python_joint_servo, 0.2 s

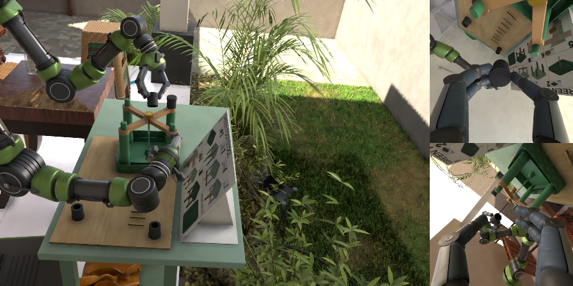R joints 21 16 83 105 -76 139, 606 -167 246, 10 97 -23, -69 -10 -71, 48, tips 0 -33 145, 12 32 146, -12 32 147. L joints -6 23 116 19 -99 -128, 579 41 308, -3 -71 -70, 92 26 -29, 29, tips 0 22 144, 12 -23 146, -12 -24 147. Torso joints 642. Base. Camera 512 -1179 950, 20 81 -56, 98 -17 10
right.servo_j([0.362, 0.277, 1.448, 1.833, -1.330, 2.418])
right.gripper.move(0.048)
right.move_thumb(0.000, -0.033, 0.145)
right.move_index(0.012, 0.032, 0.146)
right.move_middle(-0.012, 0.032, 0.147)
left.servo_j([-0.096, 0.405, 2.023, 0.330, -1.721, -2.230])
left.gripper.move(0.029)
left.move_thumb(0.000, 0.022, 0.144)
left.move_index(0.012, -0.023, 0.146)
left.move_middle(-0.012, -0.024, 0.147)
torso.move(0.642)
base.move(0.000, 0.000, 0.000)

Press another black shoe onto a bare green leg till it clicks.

right.servo_j([0.417, 0.276, 1.560, 1.459, -1.436, 2.415])
right.move_index(0.012, 0.032, 0.147)
left.servo_j([-0.109, 0.347, 2.180, 0.052, -1.868, -2.506])
left.gripper.move(0.014)
left.move_thumb(0.000, -0.005, 0.131)
left.move_index(0.012, 0.002, 0.137)
left.move_middle(-0.012, 0.003, 0.137)
